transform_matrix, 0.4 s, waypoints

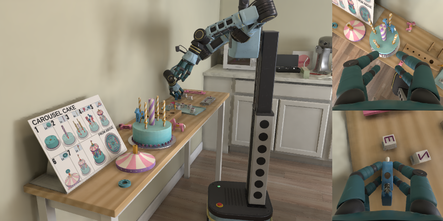R 473 -335 891, -27 -52 -81, -88 47 -1, 18, tips 19 -17 131, 19 17 131, -19 16 130, -19 -16 130. L 386 458 1194, 48 13 -87, 26 -97 1, 34, tips 19 25 131, 19 -25 131, -19 -25 131, -19 25 131. Base. Camera 235 1983 1483, 14 -95 -29, -99 -14 0
right matrix: -0.382 -0.884 -0.270 0.473 -0.714 0.467 -0.521 -0.335 0.586 -0.006 -0.810 0.891; gripper: 0.018; thumb: 0.019 -0.017 0.131; index: 0.019 0.017 0.131; middle: -0.019 0.016 0.130; ring: -0.019 -0.016 0.130
left matrix: 0.837 0.261 0.481 0.386 0.229 -0.965 0.125 0.458 0.497 0.005 -0.868 1.194; gripper: 0.034; thumb: 0.019 0.025 0.131; index: 0.019 -0.025 0.131; middle: -0.019 -0.025 0.131; ring: -0.019 0.025 0.131
base: 0.000 0.000 0.000

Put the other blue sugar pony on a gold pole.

right matrix: -0.380 -0.885 -0.269 0.473 -0.719 0.465 -0.516 -0.335 0.582 -0.003 -0.813 0.895; gripper: 0.003; thumb: 0.019 -0.015 0.130; index: 0.019 0.014 0.130; middle: -0.019 0.014 0.130; ring: -0.019 -0.014 0.130
left matrix: 0.840 0.257 0.477 0.386 0.225 -0.966 0.124 0.458 0.493 0.003 -0.870 1.194
